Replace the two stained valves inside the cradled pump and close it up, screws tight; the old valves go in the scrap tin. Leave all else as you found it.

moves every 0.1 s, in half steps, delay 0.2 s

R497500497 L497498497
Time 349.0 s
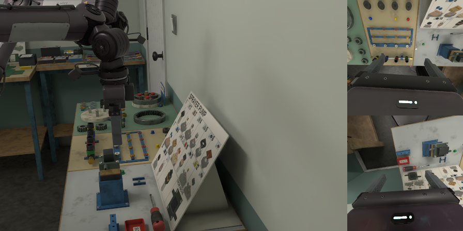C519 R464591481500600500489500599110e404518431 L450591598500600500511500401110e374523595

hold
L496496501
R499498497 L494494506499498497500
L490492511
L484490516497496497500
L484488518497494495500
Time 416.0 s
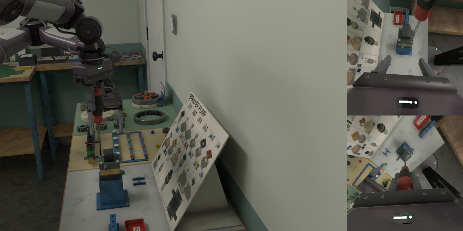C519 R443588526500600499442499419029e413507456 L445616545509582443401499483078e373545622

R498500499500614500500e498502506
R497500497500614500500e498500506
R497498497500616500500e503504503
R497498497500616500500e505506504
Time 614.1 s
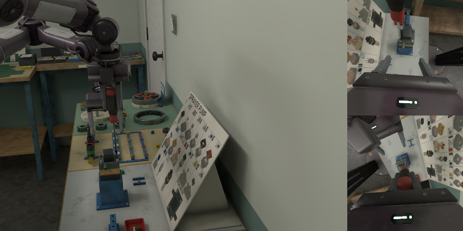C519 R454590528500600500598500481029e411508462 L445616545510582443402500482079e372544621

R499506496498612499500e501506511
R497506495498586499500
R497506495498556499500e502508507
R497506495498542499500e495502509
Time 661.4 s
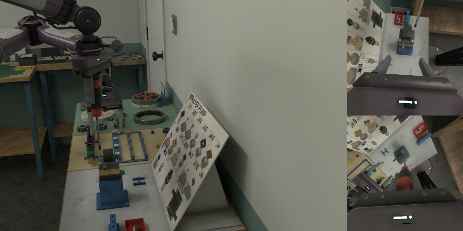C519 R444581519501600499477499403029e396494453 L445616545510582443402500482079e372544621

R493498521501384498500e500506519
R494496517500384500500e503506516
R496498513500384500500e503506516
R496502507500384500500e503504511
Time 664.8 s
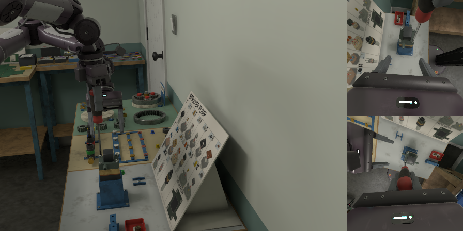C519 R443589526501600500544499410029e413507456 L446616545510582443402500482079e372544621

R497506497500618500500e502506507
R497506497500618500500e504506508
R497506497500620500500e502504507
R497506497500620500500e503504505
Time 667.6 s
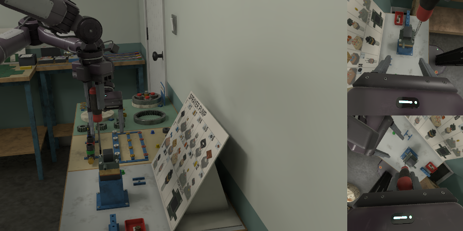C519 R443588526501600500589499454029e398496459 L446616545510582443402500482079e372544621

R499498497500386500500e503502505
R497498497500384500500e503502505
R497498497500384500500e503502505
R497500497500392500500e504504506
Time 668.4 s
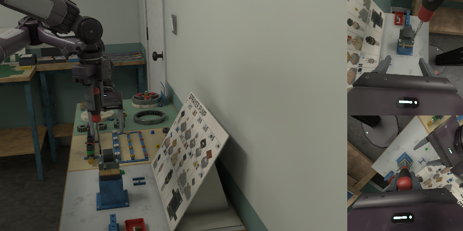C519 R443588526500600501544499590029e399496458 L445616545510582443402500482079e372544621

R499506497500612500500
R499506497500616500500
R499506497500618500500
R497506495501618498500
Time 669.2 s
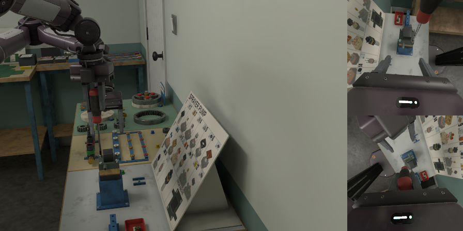C519 R443589526501600500598499481029e410504456 L445616545510582443402500482079e373544621

R497506497500618500500e508512507
R497506497500616500500e504508506
R497506497500616500500e504506506
R497506497500618500500e504504508
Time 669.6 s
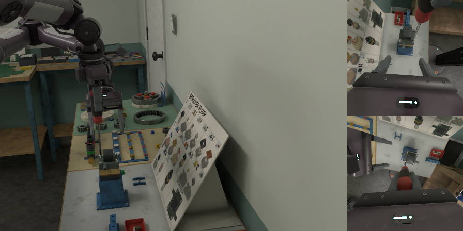C519 R443589526501600500548499412029e413507456 L446616545510582443402500482079e372544621

R497506497500618500500e500502506
R497506497500616500500e500504506
R497506497500616500500e502504507
R497506497500618500500e504506506
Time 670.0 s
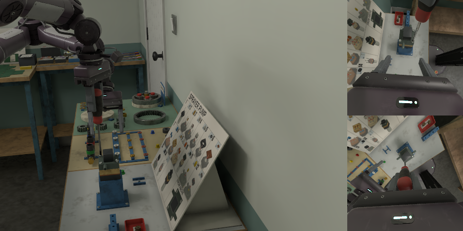C519 R443589526500600499454500411029e413507456 L445616545510582443402500482079e372544621

R497506497500618500500e505506504
R497506497500618500500e503504505
R497506497500616500500e503506503
R497506497500610500500e508508502
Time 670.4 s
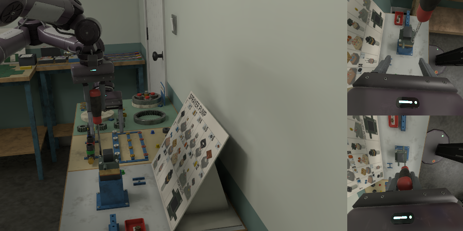C519 R443589526500600499402500478029e413507456 L445616545510582443402500482079e372544621

R497506497500570500500
hold
hold
hold
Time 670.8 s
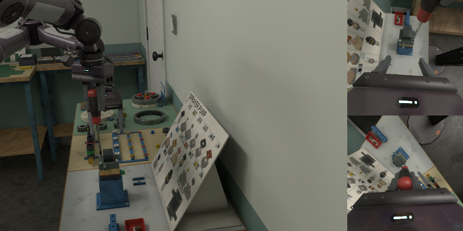C519 R443589526500600499412500548029e413508456 L445616545510582443402500482079e372544621

R497498497
R497490497500494500500
R499490497500454500500
R497494497500410500500e474480510
R497496497500390500500
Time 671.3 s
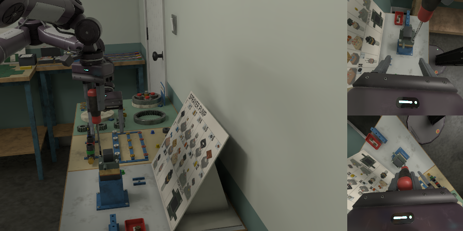C519 R443589526500600499412500548029e413507456 L446616545510582443402500482079e372544621

R497496497500386500500
R499498497500384500500e471478512
R499500497500386500500
R497498497500386500500
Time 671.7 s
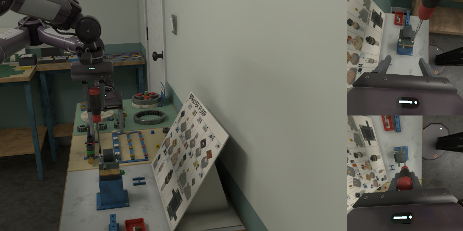C519 R443588526500600499401500484029e407503457 L445616545510582443402500482079e372544621

R499498497500386500500
R499498497500384500500
R497498497500386500500e487492506
R497498497500386500500e497498501
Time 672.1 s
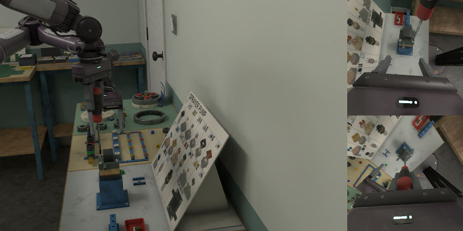C519 R443588526501600499458499409029e401498459 L446616545510582443402500482079e372544621

R499498497502386501500e499502502
R499498497500386500500e504504501
R499498497500386500500e506502502
R497498497500384500500e501502503
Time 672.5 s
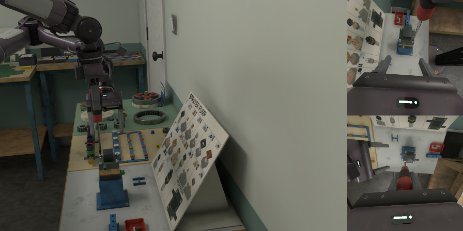C519 R443588526501600500543499410029e398497459 L445616545510582443402500482079e372544621

R497498497500384500500e499502504
R499498497500384500500e503502503
R499498497500386500500e505504504
R496500499500386500500e503504505
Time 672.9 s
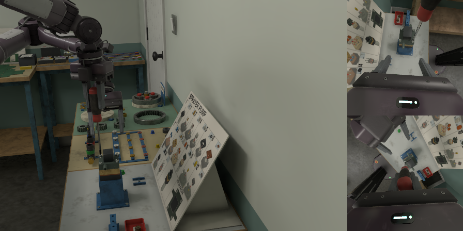C519 R443588526501600500597499475029e398496458 L446616545510582443402500482079e372544621

R496498499500386500500e503502505
R497498497500384500500e502502507
R497500497499392502500e506506506
R499506497500434500500
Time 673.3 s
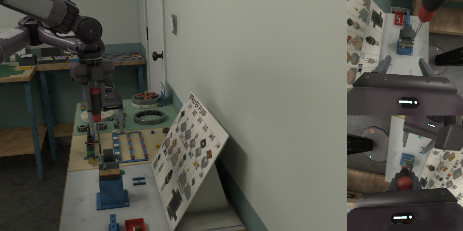C519 R443588526501600501582499558029e398496458 L446616545510582443402500482079e372544621

R499512497500486500500
R497510497500544500500
R497506497500590500500
R499506497500612500500
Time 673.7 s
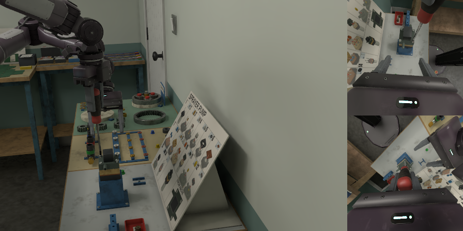C519 R443589526500600501543500590029e399497459 L446616545510582443402500482079e372544621

R499506496502618501500
R499506496500618500500
R499506497500618500500
R497506497501616498500
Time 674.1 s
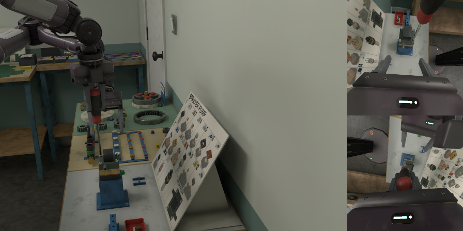C519 R443589526500600500590499545029e405500457 L445616545510582443402500482079e373544621

R497506497501616498500
R499506496500618500500e525526502
R499506496500618500500e515518505
R497506495500618500500e511512506
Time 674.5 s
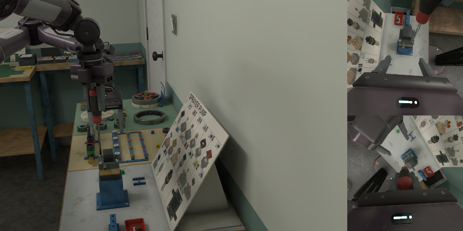C519 R443589526501600500587499450029e411505456 L445616545510582443402500482079e373544621

R497506497500618500500e504506506
R497506497500616500500e499504508
R497506497500616500500e499504508
R497506497500618500500e502504507
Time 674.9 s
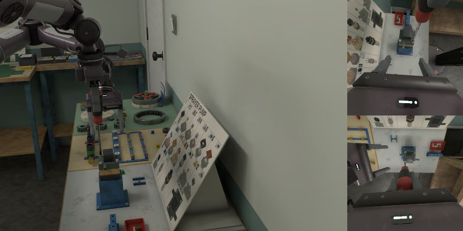C519 R443589526501600500528499404029e413507456 L446616545510582443402500482079e372544621

R497506497500618500500e504506508
R497506497500616500500e504506506
R497506497500616500500e502502507
R497506497500616500500e503504505
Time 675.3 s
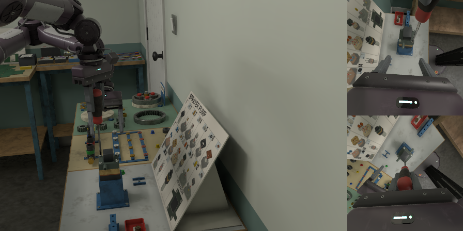C519 R443589526500600499436500424029e413507456 L445616545510582443402500482079e372544621

R497506497500618500500e507510504
R497506497500618500500e508508502
R497504497500608500500
R497498497500568500500
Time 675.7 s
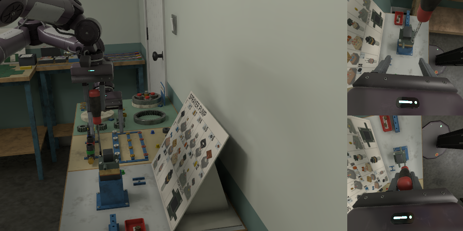C519 R443589526500600499400500500029e413508456 L445616545510582443402500482079e372544621

R499490497502518501500
R497490497500458500500
R497494497500410500500
R497496497500390500500
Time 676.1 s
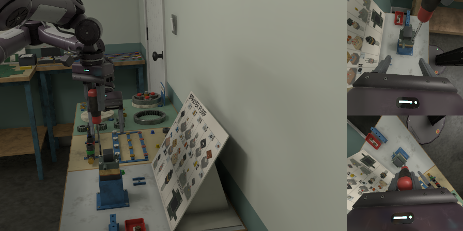C519 R443589526500600499412500548029e415509456 L446616545510582443402500482079e372544621

R497498497500386500500e469476511
R499500496500384500500
R499498496500384500500
R499496497500386500500
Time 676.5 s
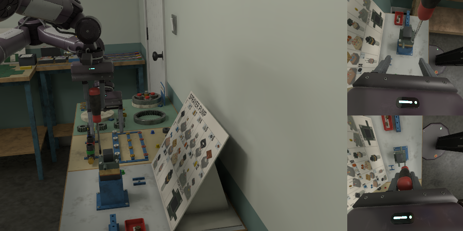C519 R443588526500600499404499474029e409504457 L445616545510582443402500482079e372544621

R497498497500386500500
R497500497500386500500e469480511
R499498497501386498500
R497498497500386500500e480490508
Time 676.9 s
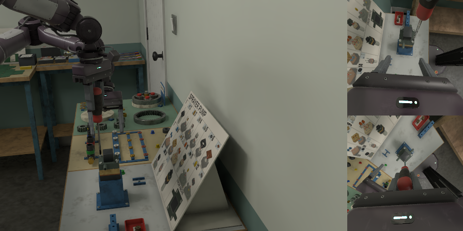C519 R443588526500600499449499414029e403500458 L446616545510582443402500482079e372544621

R497498497500386500500e496500505
R499498497502386501500e504504501
R499498497502386501500e504504501
R499498497500386500500e503502505
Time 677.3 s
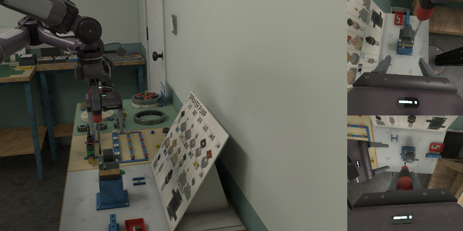C519 R443588526501600499543499410029e398497459 L445616545510582443402500482079e372544621

R498498499500384500500e503502505
R496498499500384500500e505504504
R497498497500386500500e505504504
R497498497500386500500e503502505
